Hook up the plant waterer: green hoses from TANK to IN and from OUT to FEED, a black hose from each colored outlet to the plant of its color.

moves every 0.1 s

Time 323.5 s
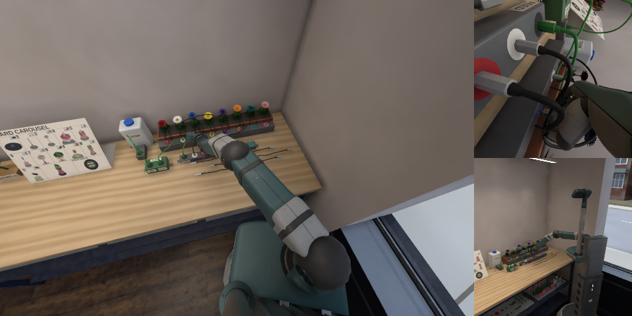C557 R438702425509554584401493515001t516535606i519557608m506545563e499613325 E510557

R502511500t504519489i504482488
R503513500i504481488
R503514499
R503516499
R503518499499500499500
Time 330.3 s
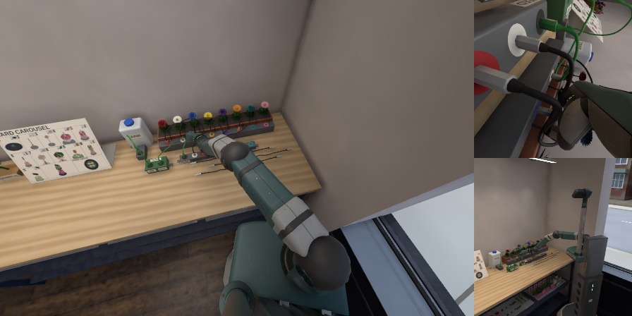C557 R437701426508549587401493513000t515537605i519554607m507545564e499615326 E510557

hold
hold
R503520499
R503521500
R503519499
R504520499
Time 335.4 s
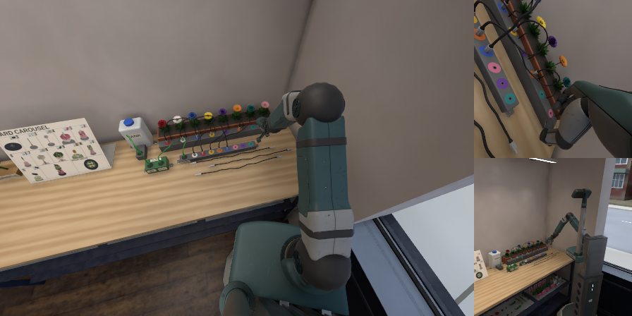C557 R537682411528594519455495589011t518528607i517565608m506544575e543563323 E510557

R544542508495513504500
R536549506497511504500
R529550504498509503500
R525547504498507502500
R519537503499505502500
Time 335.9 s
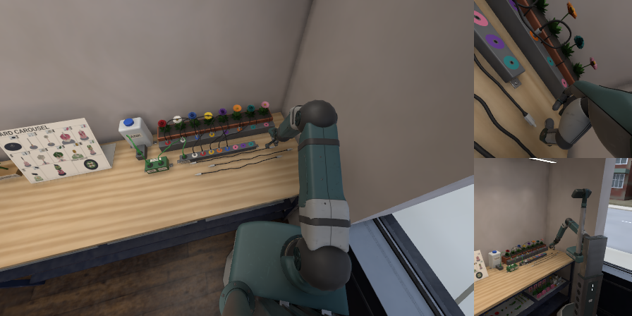C557 R557709414523597506475500597011t518528607i517565608m506544575e552582333 E510557

R512525501499504501500
R507512500
hold
hold
hold
hold
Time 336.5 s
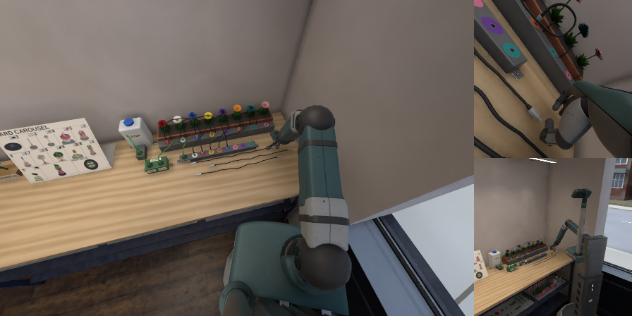C557 R559714414523597505478500598011t518528607i517565608m506544575e554588335 E510557

R493508499500499500500
R486516497500498501500
R487519497
R491518498t500504500i501495500
R495514499
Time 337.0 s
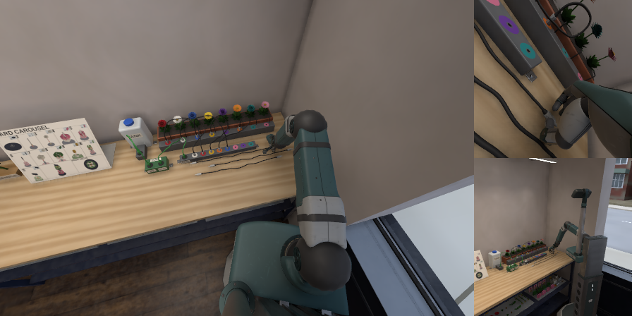C557 R554722413522598505476500597008t518530607i518563608m506544575e551594337 E510557

R498510500t500504500i501495500
R499505500i501495500
R500502499t500502500i500495500
Rt500498499i500500499
R500502499t500500498i500499499m500500498
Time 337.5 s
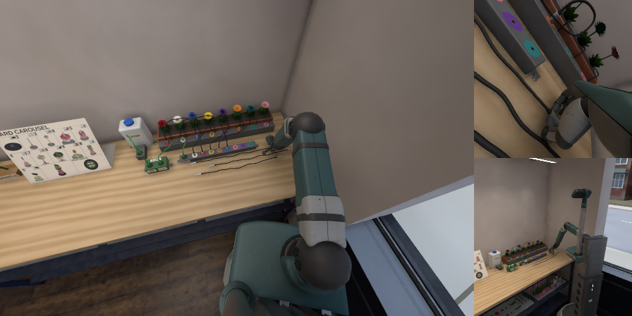C557 R554724413521598505476500597005t518531607i519559607m506544575e551596338 E510557

R500502499m500500497
Rt500502499i500498500m500500497
Rm500500497
R500501499501498499500t500501500m500500497
R500501498504492493500
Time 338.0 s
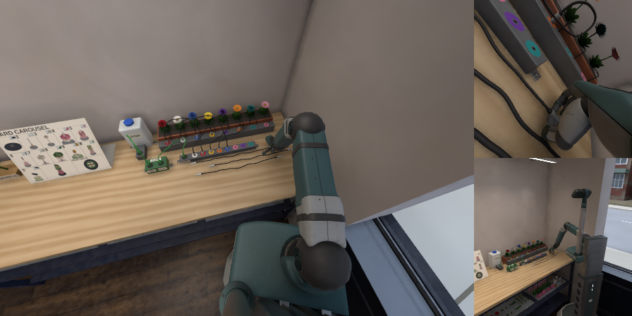C557 R554724413523597508473499596003t518533606i518558607m506544570e551596338 E510557

R500501498508485487500t500501500i500498500m500500498
R500501499510482484500
R500502500510482483500
R500502500510483482500
R500502499510484481500
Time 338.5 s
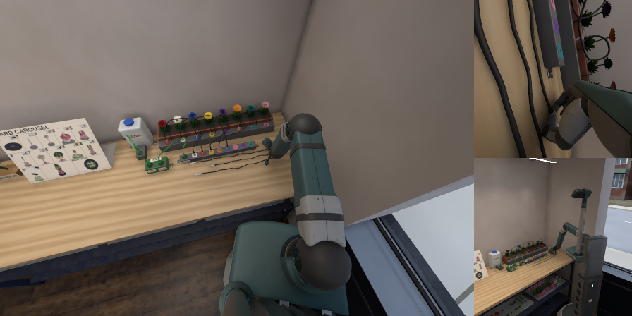C557 R554723414544582535443495582003t518533606i518558608m506544568e549598338 E510557

R500502499510484481500
R500503499510486482500
R501502500506492488500
R501502500
hold
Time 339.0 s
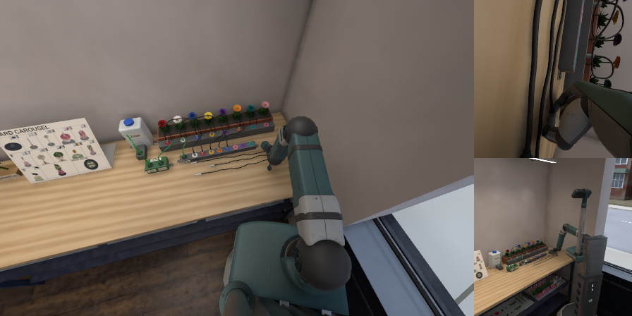C557 R554723414553567552430500572003t518533606i518559608m506544568e548601339 E510557

hold
Rt500504499i501494497
R501501500t501509496i502489494m500500499
R501495500500500500500t501513493i503485491m500500498
R500488500500502502500m500500497
R499482500501506509500t501510495i502489494m500500497
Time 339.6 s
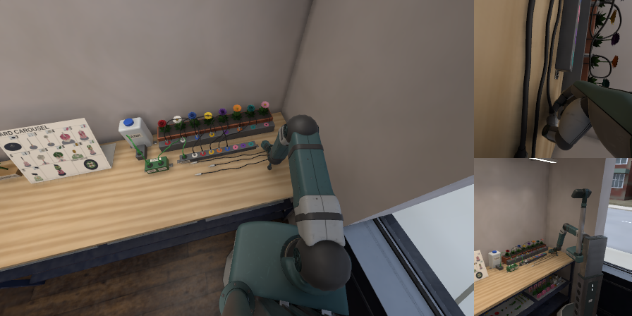C557 R554721414553568551431500572002t518534606i519557607m506544567e548599338 E510557

R498479500502510516500t501506498i501493497m500500497
R497481500502513520500m500501498
R496485500502513521500t500506498
R496487500502513521500i501493496
R496488500502513522500
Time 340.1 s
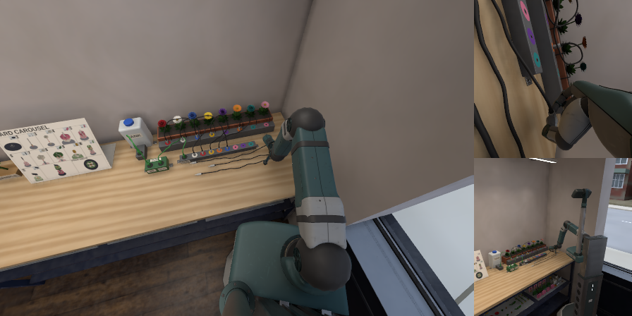C557 R552712413536583543454475585002t518534606i519557608m506545563e549591336 E510557

R496488499502513522500
R496489499502513522500
R494489500502513522500
R492490499502512522500
R488489498503511523500
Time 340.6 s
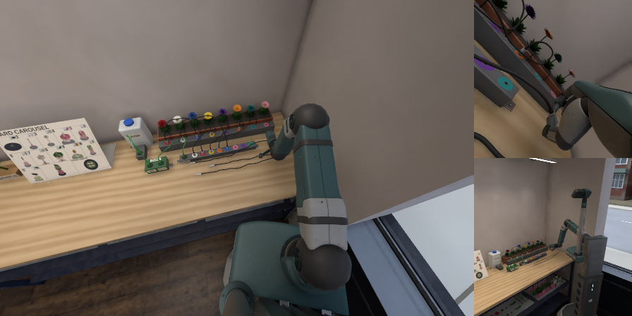C557 R548706413509591541491460591002t517534606i519557608m506545563e549586335 E510557

R485489498503511523500
R481490498502510524500
R476490498501509524500
R467491498501507524500i501492495
R459491497501506525500
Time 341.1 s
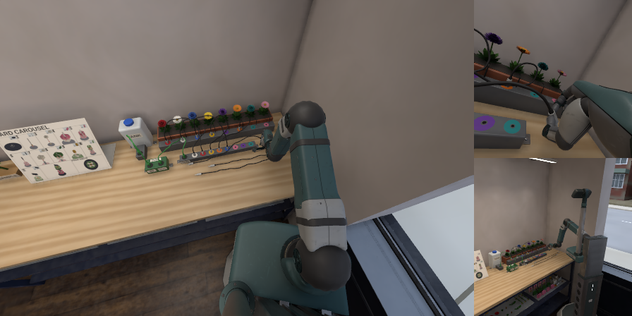C557 R534700412476586545526461588002t517534606i518557608m506545563e544584334 E510557

R451492496500504526500
R446494496499503525500t501508496i502490494
R447500496498503525500t501510495i502489493
R451506496497503525500t502511494i503488492
R461513497497503523500t502513494i503487492
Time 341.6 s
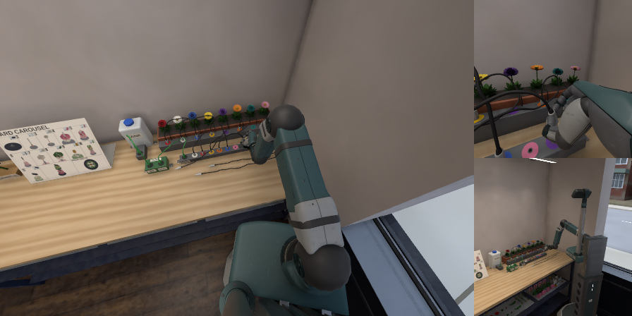C557 R506698410442567546546481587002t518534606i518557608m506545563e531587333 E510557

R471517497497503520500t501509496i502490494m500500499
R481516498498503514500t501505498i502493496
R489513499499502509500
R495507499
R499502499500500501500
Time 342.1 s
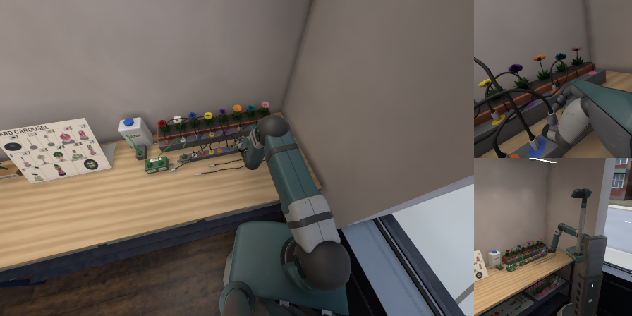C557 R496705409430553547553496585002t518534606i520557608m506545562e526596335 E510557

hold
hold
hold
hold
R501503500498501501500
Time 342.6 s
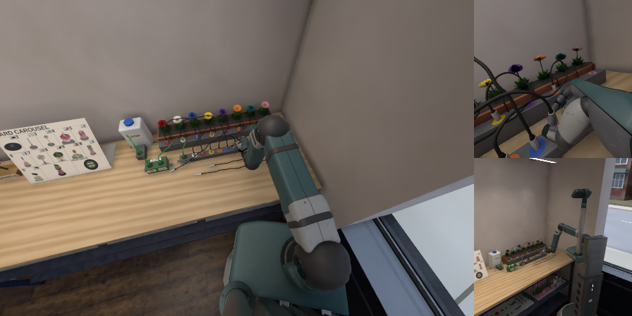C557 R496705409429553547553496585002t518534606i520557608m506545562e526596335 E510557

R502506500497501502500t501507497i501491495
R502507501498501501500
R501507500
R500507500
R500507500
